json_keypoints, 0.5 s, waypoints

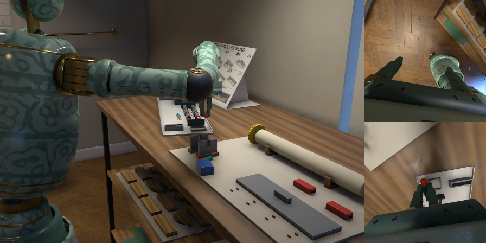R 527 -377 79, -1 0 -100, -70 72 0, 13. L 361 381 128, 0 0 -100, 0 -100 0, 110. Base. Camera -546 -1059 442, 77 56 -30, 59 -81 -1
{"right": {"points": [527.7, -376.3, 199.4, 538.3, -388.2, 79.4, 515.6, -364.8, 79.4]}, "left": {"points": [360.9, 381.1, 248.3, 360.9, 316.4, 128.1, 361.0, 446.4, 128.4]}, "base": [0.0, 0.0, 0.000]}

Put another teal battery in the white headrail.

{"right": {"points": [605.1, -301.0, 170.2, 611.9, -308.8, 50.3, 598.6, -293.9, 50.2]}, "left": {"points": [361.1, 381.3, 248.2, 361.0, 316.4, 128.2, 361.0, 446.4, 128.3]}}
